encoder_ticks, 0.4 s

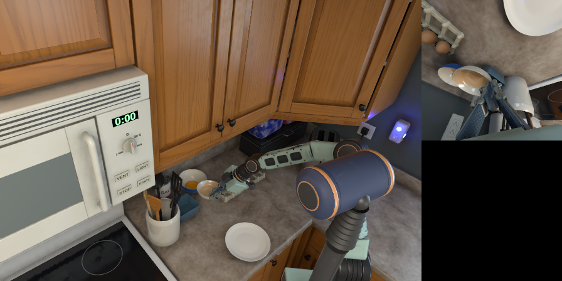R joints 0 30 53 111 -14 21 -51, 394 450 166, 12 54 -83, -95 -19 -26, 4. Torso joints 416. Camera -571 451 1171, 81 2 -59, 7 -100 6
2045,2391,2646,3308,1886,2288,1467,4,416

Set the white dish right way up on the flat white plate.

2333,2374,2879,3481,1882,2278,1245,0,416
